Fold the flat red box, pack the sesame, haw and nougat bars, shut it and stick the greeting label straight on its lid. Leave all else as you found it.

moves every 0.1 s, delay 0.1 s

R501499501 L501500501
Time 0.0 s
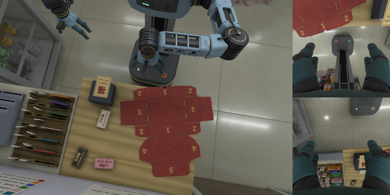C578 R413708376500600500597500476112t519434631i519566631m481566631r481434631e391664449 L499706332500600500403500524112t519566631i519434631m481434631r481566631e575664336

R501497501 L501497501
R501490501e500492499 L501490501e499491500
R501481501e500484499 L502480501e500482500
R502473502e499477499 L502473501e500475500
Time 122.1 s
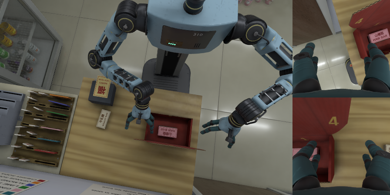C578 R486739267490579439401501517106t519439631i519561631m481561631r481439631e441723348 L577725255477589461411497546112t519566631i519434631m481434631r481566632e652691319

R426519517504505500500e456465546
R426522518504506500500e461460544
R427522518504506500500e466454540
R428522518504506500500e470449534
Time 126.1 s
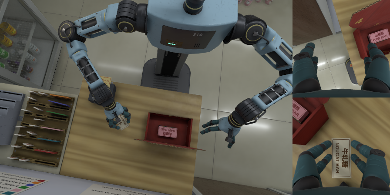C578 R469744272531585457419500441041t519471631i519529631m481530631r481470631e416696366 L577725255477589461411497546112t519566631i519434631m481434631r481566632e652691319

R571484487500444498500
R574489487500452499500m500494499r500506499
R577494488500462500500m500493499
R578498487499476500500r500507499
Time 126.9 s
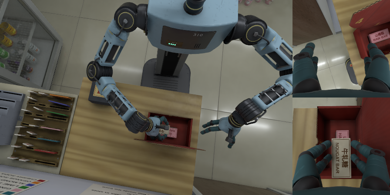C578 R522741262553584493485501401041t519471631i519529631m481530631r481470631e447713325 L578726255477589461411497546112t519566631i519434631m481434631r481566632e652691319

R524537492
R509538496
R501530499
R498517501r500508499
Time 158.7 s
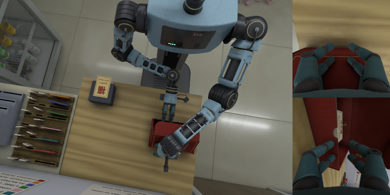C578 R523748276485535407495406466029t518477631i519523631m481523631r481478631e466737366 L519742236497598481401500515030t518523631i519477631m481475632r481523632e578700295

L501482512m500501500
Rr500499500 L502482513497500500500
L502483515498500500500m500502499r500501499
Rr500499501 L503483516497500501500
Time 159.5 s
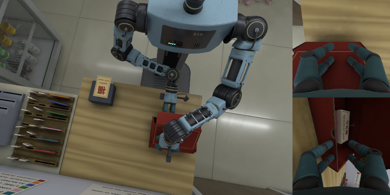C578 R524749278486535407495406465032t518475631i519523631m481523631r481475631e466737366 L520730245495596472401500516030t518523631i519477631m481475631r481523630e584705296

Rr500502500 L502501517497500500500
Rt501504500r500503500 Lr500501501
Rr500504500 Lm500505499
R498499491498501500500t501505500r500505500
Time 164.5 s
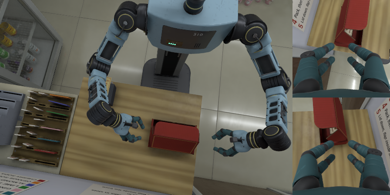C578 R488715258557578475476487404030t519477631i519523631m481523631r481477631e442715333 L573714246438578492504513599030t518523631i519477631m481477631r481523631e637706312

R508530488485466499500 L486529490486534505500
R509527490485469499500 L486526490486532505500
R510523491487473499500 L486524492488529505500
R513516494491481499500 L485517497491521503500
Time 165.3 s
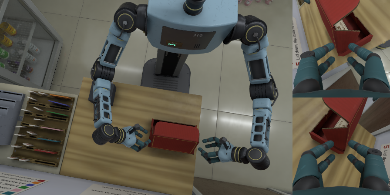C578 R496730252569573493531463412030t519477631i519523631m481523631r481477631e448715328 L562730242432572514556538574030t518523631i519477631m481477631r481523631e624708304

R518501501498500500500 L483501507499500500500
R513504505494500501500 L489503510494500501500
R508506510489500502500 L495506513489500502500
R504507514484500502500 L500507515485500502500
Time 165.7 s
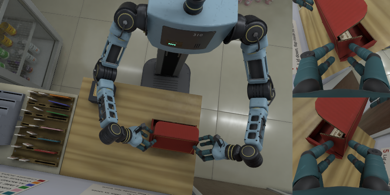C578 R502731253568573491531460414031t519476631i519523631m481523631r481477631e449717330 L557730244432572512556541572030t518524631i519477631m481477631r481523631e625711307

R503508515483500502500t500501500 L501508515483500503500t501499500
R503509514482500502500t500501501 L501509514483500503500
R502510513483500502500t500501501 L501510513482500503500
R502510512482500503500 L502511512483500503500
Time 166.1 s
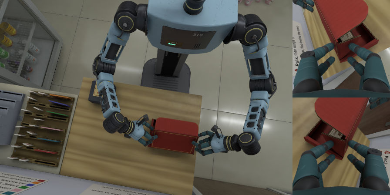C578 R502733256566572478532446422030t518477631i519523631m481523631r481477631e446721337 L557733248430572499555554564030t519523631i519477631m481477631r481523631e630715314

R502510511484500502500 L501510511484500503500
R502507508488500502500 L501507508489500502500
hold
L500501502
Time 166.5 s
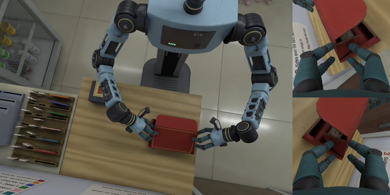C578 R503736260564568464534433434030t518477632i519524631m481523631r481477631e444725347 L558736251428568486553567553030t519523631i519477631m481477631r481523631e635718323

R500500501
Rt501500499
L501499500t500500499
R499500502i500499499 L509494496500499500500
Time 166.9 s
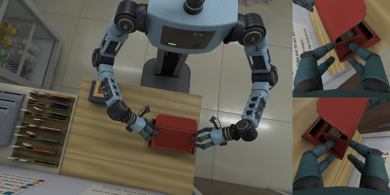C578 R503737260564568463535432435030t519477631i519524631m481523631r481477631e444725348 L558736251428568485553567552030t519523631i519477631m481477631r481523631e635718323

R497500502 L517488491501497500500
Ri500498499 L515482489504489501500t499499500
Ri500496499 L506478491508480502500
L494473493513469503500t500500501
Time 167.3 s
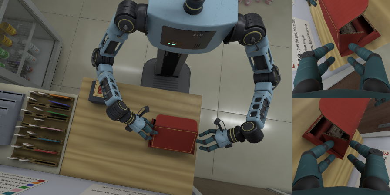C578 R502737260564568463534432435032t519477631i519525631m481523631r481477631e444725349 L562733248429568482549566557030t519523630i519477631m481477631r481523631e636716323

L487469495516461503500
Ri500495499 L481470496518457504500
Rt499500501i500495500 L476474497519455504500
Ri500494500 L470485500519454504500
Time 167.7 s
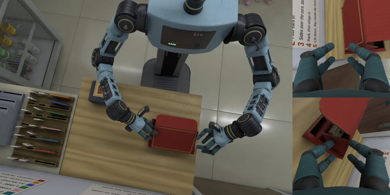C578 R502737260564568463534432435032t519477631i519525631m481523631r481477631e443725349 L558723245439571465514554583030t519523631i519477631m481477631r481523631e635716321

L465494502519454504500
Ri500494499 L461501503519454504500
Ri500494499 L460503503519454504500
L460504503519454504500
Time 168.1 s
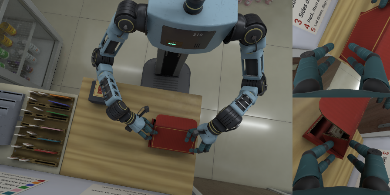C578 R502737260564568463534432435032t518477632i519525632m481523631r481477631e443725349 L546721245458578454465533588030t519523631i519477631m481477631r481523631e622719313

Ri500493498 L460504504519454504500
L460504504519454504500
L460504503519454504500
Rt501501499i500493498 L461504503519455504500
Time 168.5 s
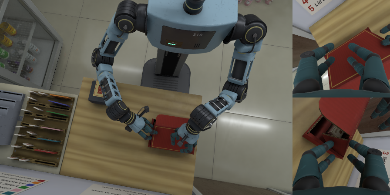C578 R502737260564568463534432435031t518476632i519524632m481523631r481477631e443725349 L533723246479587456422512561030t519523631i519477631m481477631r481523631e599719306

L464506504517458503500
L474509506513468503500
L485512509508480502500
R501499502i500493498 L495515510504491501500
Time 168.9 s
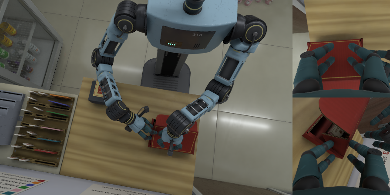C578 R502737260564568463534432435031t519476631i519524631m481523631r481477631e444725349 L521726248495595468402501519030t519523631i519477631m481477631r481523631e576714305

R499499502 L501516511
R489497503500501500500 L502513508
R478494505501502501500t500502500i500493498
R479487514503508503500t500501500
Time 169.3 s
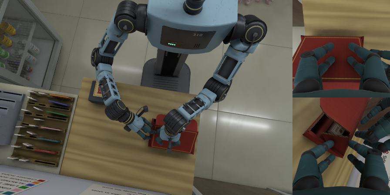C578 R500736260564568463534432435029t519477631i519522631m481523631r481477631e443725349 L521731250496595470401500516030t519523631i519477631m481477631r481523631e576716307

R488481523505514507500
R501474534508521511500t500499500i500503501
R510470541509526514500i500505501e498497497
R517470542509529514500
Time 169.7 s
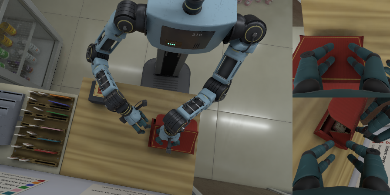C578 R495730268550575458528440425024t519477631i519518630m481523631r481477631e438722353 L521731250496595470401501516030t519523631i519477631m481477631r481523631e577716307

R522476537506530513500i500504501
R531488527501528511500
R540500518495526510500
R548509511491524510500
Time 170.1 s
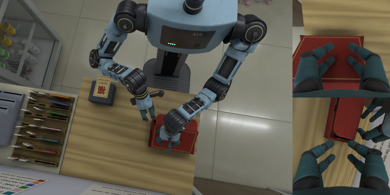C578 R502724280522584450508447416029t519477631i519523631m481523631r481477631e442723347 L521731250496595470401500516030t519523631i519477631m481477631r481523631e577716307

R551512508489522509500
R550513507489521508500 Lr500499500
R544514505489518507500
R530516501490512506500
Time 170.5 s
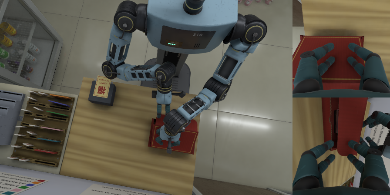C578 R519728282498578437492437422030t519477631i519523631m481523631r481477631e458727338 L521731250496595470401500516030t519523631i519477631m481477631r481523631e577716307

R516519496490506504500
R505521491489502502500
R499523488488500501500
R497521485490500501500
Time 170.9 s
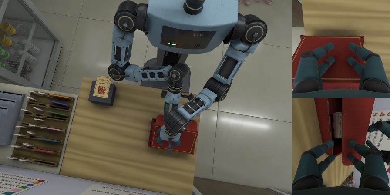C578 R524734280488569428489427432030t519477631i519523631m481523631r481477631e464728336 L521731250495595470401500516030t519523631i519477631m481477631r481523631e577716307

R497519483e488497501
R498514487 L501502503
R499510493502500500500 L501504504
R500508499504499499500 L501506506
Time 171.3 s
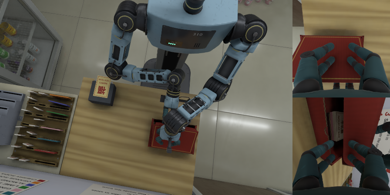C578 R523740275488563424490423437030t519477631i519523631m481523631r481477631e461728337 L521731251495595470401500516030t519523631i519477631m481477631r481522631e577716307

R500507501504500499500 L501506506m500501500
R500505501503500499500m500501501 L501504505r500501501
R500502501502500500500
L501501502
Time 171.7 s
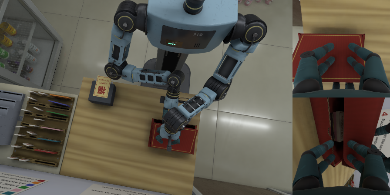C578 R523743275488567426489425434028t519477631i519521631m481521631r481477631e460728338 L521733252495595470401500516030t519523631i519477631m481477631r481522631e577718309

Ri500503501m500503501
Lr500502500
R500500500i500504501m500504501 L501501502
R500505502 L501505504500500500500
R501511504499501500500m500505501 L501510507
